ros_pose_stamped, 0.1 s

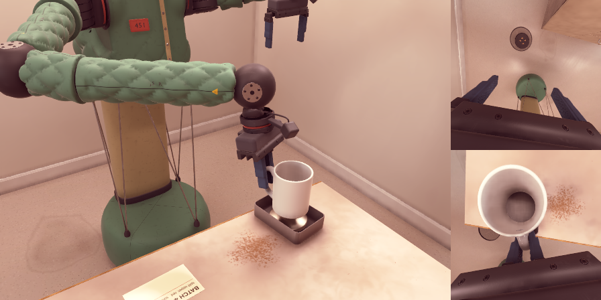R 947 -94 87, 19 8 -98, 38 -93 0, 14. L 599 230 257, 0 0 -100, 0 -100 0, 110. Camera 1500 -553 587, -72 46 -51, 54 84 0
right_pose: {position: {x: 0.9466, y: -0.0943, z: 0.0873}, orientation: {x: -0.977, y: -0.190, z: -0.099, w: 0.020}}
right_gripper: {position: 0.0139}
left_pose: {position: {x: 0.5992, y: 0.2305, z: 0.2566}, orientation: {x: -1.000, y: 0.000, z: 0.001, w: 0.000}}
left_gripper: {position: 0.1100}

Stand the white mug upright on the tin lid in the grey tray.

right_pose: {position: {x: 0.9468, y: -0.0952, z: 0.0705}, orientation: {x: -0.976, y: -0.190, z: -0.101, w: 0.020}}
right_gripper: {position: 0.0000}
left_pose: {position: {x: 0.5994, y: 0.2304, z: 0.2566}, orientation: {x: -1.000, y: 0.000, z: 0.001, w: 0.000}}
